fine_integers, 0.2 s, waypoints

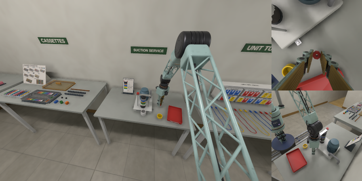R 899 67 70, -1 0 -100, 72 -70 -1, 27. Camera 67 224 834, 80 13 -58, 16 -99 0
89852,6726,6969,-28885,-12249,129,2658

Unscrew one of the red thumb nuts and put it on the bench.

89868,6628,3969,-30058,-9035,-11,1589
